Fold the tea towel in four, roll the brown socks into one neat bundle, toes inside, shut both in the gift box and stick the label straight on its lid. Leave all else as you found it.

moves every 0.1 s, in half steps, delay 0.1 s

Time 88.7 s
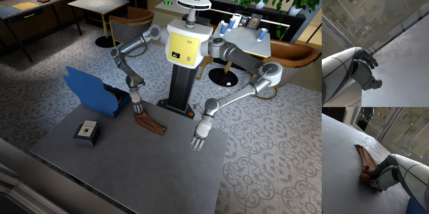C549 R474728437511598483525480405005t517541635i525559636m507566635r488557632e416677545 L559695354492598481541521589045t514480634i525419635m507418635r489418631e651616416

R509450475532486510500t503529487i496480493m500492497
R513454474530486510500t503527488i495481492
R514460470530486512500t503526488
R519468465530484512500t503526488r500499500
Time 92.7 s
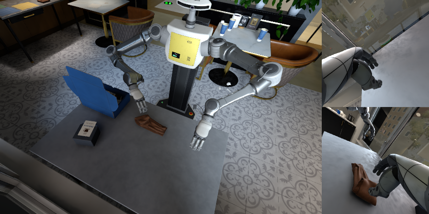C549 R481709425521593470538464415050t513518634i525584635m507584635r488584631e414671537 L559695354491598481541521589045t514480634i525419635m507418635r489418631e651616416

R492534503500502500500
R484566502
R484576500500502500500
R488566498500502500500
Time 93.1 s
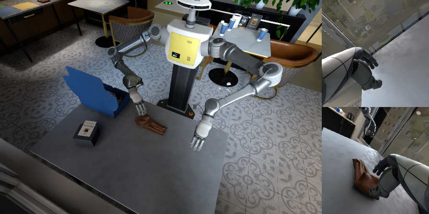C549 R479718425521593470537464415050t513518634i525584635m507584635r488584631e416675539 L559695354491598481541521589045t514480634i525419635m507418635r489418631e651616416

R494554499
R500542498t500502500i500499500m500498500r500498500
R502524498t501505500i500495500m500495500r500495500
R502508498r500495500
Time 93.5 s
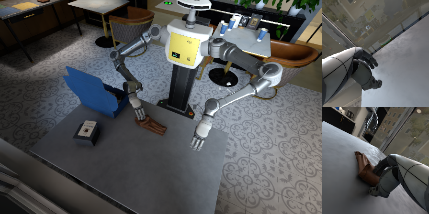C549 R478729424521593470537464414047t514520634i525583635m507583635r488583631e419681540 L559695354491598481541521589045t514480634i525419635m507418635r489418631e651616416

R502506498t500503501i500496500m500495500r500495500
R501506496t500502501i500496500m500495500r500495500
Rt500502501i500496500m500495500r500495500
R502506498t500502500i500496500m500495500r500495500
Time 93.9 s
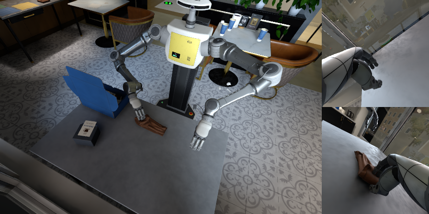C549 R478730424521593470537464414034t515526634i525577635m507576635r488576631e420682539 L559695354491598481541521589045t514480634i525419635m507418635r489418631e651616416

R504506497t500503500i500496500m500495500r500495500
R504506497i500496500m500495500r500495500
R502504498t500502501i500496500m500495500r500495500
R502504498t500501501i500495500m500495500r500495500
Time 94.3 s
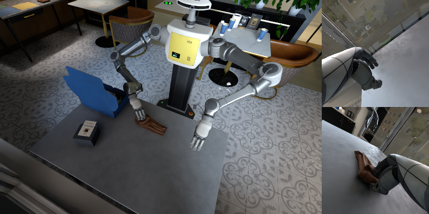C549 R479730423521593470537464414024t515531634i525572635m507571636r488569631e420682538 L559695354491598481541521589045t514480634i525419635m507418635r489418631e651616416

R502504498t500502501i500495500m500494500r500495500
R502506498t500503500i500495500m500494499r500495500
R502506498t501504500i500495500m500493499r500495500
R502506498t501504500i500494500m500494499r500495500
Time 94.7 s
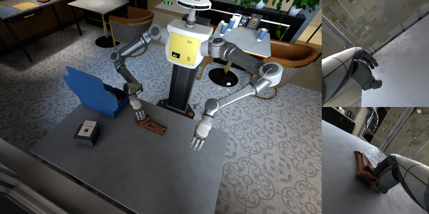C549 R479730422521593469537464414016t516535634i525567636m507566636r488563632e421683537 L559695354491598481541521589045t514480634i525419635m507418635r489418631e651616416

R502506500t501504500i500494499m500499499r500494500
R504504497502500502500t501505500i500493499r500494500
R507486491513492506500t501505500i500493500r500494500
R508464485524484513500t501506500r500494499
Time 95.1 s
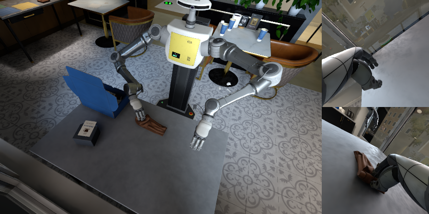C549 R480729421520594473539467414009t516537635i526562636m507564635r488556632e420680533 L559695354491598481541521589045t514480634i525419635m507418635r489418631e651616416

R509452481529480516500t501507499i499499499
R513448480529480516500t501508500m500501501
R520450481529480516500t501508499
R526456484529478518500t501509499
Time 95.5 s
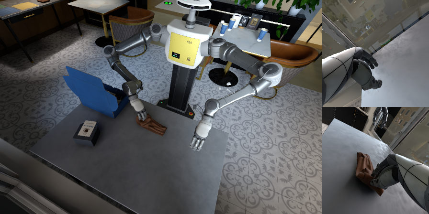C549 R482721417511599495554490416006t517542636i525563636m507566636r488552631e416656513 L559695354492598481541521589045t514480634i525419635m507418635r489418631e651616416

R534466483527478520500t501510497i499494498m500498499r500505500
R542472482527480522500t502520493i498488496m499494498
R544478482525480523500t504529486i497482493m499491496r500503500
R546484483525478523500t504532485i497481492m500491496
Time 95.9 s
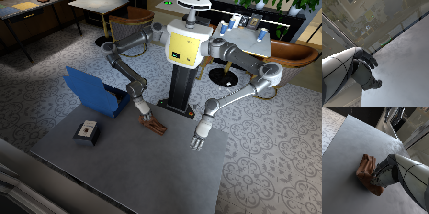C549 R489715413494599515566515426003t517545635i525563636m506565635r488557631e424642493 L559695354492598481541521589045t514480634i525419635m507418635r489418631e651616416

R546496483523480523500t504531485
R548504479523482523500t504531486
R546518480522482525500t504531486
R543528478520480528500t504531486
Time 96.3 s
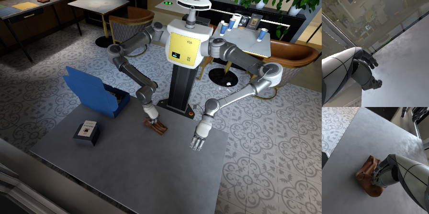C549 R498717410475592530571539441002t518545635i526562636m507564635r488557631e440638476 L559695354491598481541521589045t514480634i525419635m507418635r489418631e651616416

R543536478520480528500t504531486e609504428
R542536480518482526500t504530486i496482493m499492497
R527522488510490517500t502520491i497488495m499495498r500503500
Rt499501497i498500498m499501499r500509500
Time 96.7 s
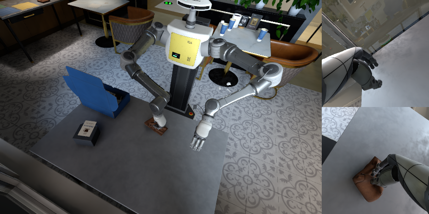C549 R506723405456581538569558456002t518545635i527562636m507564635r488557631e460639463 L559695354491598481541521589045t514480634i525419635m507418635r489418631e651616416

Rt498487499i498508499m500506500r500508499
Rt498486499i499509500r500509500
Rt498486500i500508501m500505501r500507500
Rt499495500i500502500m500502500
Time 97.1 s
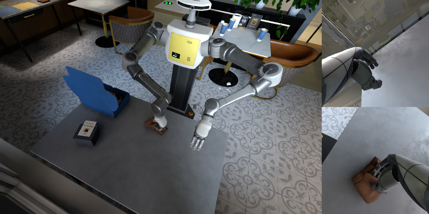C549 R505723406456582537569558456021t516533634i525570635m507570635r488568631e460639463 L559695354491598481541521589045t514480634i525419635m507418635r489418631e651616416

hold
R500494502498500498500t500499500i500501500m500502500r500503500
R502468502492506489500t499496500i500505500m500505500r500506500
R504442499485512480500t500498500i500503500m500502500r500503500
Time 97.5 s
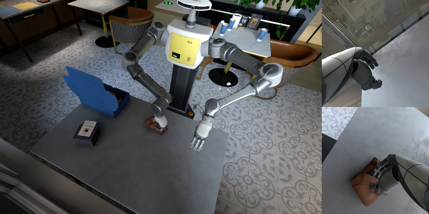C549 R506721405459584536570554453029t515528634i525573635m506574635r488574631e458638464 L559695354491598481541521589045t514480634i525419635m507418635r489418631e651616416

R500438502482512474500t499496500i500504500m500504500r500504500
R497450505480510472500t499494500i500506500m500506500r500506500
R487468510480508472500t498491500i500509500m500509500r500509500
R480482515480504471500t499492500i500508500m500508500r500508500e432514552
